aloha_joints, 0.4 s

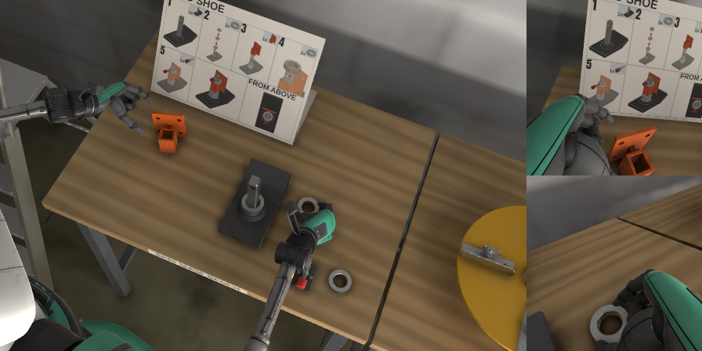R joints 29 30 -27 73 24 -32 75, 660 -243 14, 45 56 -70, 78 -62 1, 30, tips 16 15 124, 14 75 125, 6 44 65, -10 40 58, -21 40 52. L joints 49 62 -60 102 46 -34 93, 584 206 124, 28 -67 -69, -90 -44 6, 56, tips 15 2 124, 15 -95 126, 6 -44 74, -10 -40 66, -22 -39 59. Torso joints 332. Base. Camera 48 -449 1344, 41 23 -88, 57 -82 5
[0.855, 1.076, -1.044, 1.774, 0.795, -0.599, 1.620, 0.58, 0.015, 0.002, 0.124, 0.015, -0.095, 0.126, 0.006, -0.044, 0.074, -0.010, -0.040, 0.066, -0.022, -0.039, 0.059, 0.507, 0.519, -0.467, 1.278, 0.417, -0.567, 1.306, 0.31, 0.016, 0.015, 0.124, 0.014, 0.075, 0.125, 0.006, 0.044, 0.065, -0.010, 0.040, 0.058, -0.021, 0.040, 0.052, 0.332, 0.000, 0.000, 0.000]

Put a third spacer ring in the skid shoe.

[0.854, 1.078, -1.043, 1.777, 0.791, -0.601, 1.624, 0.58, 0.015, 0.002, 0.124, 0.015, -0.094, 0.126, 0.006, -0.043, 0.074, -0.010, -0.041, 0.065, -0.021, -0.039, 0.059, 0.495, 0.537, -0.451, 1.342, 0.412, -0.619, 1.321, 0.16, 0.018, 0.040, 0.119, 0.018, 0.052, 0.119, 0.006, 0.045, 0.063, -0.010, 0.041, 0.056, -0.021, 0.041, 0.051, 0.332, 0.000, 0.000, 0.000]
